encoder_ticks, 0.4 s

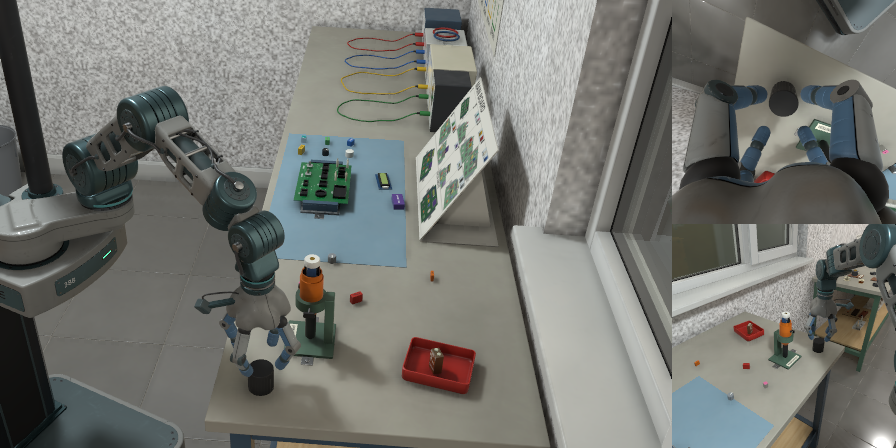R joints -52 69 43 79 -1 58 -105, 609 0 86, 0 1 -100, 1 100 1, 66, tips 0 -42 158, 43 0 158, 0 43 158, -43 0 157. Torso joints 587. Camera 1153 -872 1059, -35 76 -56, 90 44 4
1455,2832,2533,2948,2038,2712,850,66,0,-42,158,43,0,158,0,43,158,-43,0,157,587

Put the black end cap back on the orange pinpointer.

1446,2840,2544,2946,2039,2701,846,66,0,-42,158,43,0,158,0,43,158,-43,0,157,588
